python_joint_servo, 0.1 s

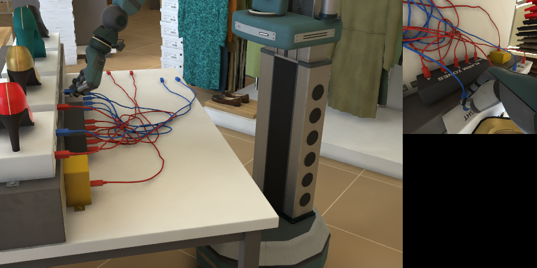R joints -2 55 81 8 -96, 760 -12 158, 54 -58 -61, 25 80 -54, 2, tips 17 35 124, 16 58 126, 7 45 63. Torso joints 699. Base. Camera 1215 1303 628, -52 -75 -41, -83 56 2
arm.servo_j([-0.033, 0.964, 1.411, 0.148, -1.684])
arm.gripper.move(0.002)
arm.move_thumb(0.017, 0.035, 0.124)
arm.move_index(0.016, 0.058, 0.126)
arm.move_middle(0.007, 0.045, 0.063)
torso.move(0.699)
base.move(0.000, 0.000, 0.000)

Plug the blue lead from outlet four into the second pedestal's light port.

arm.servo_j([-0.030, 0.976, 1.385, 0.160, -1.686])
arm.gripper.move(0.000)
arm.move_thumb(0.016, 0.042, 0.122)
arm.move_index(0.017, 0.049, 0.123)
arm.move_middle(0.007, 0.045, 0.062)
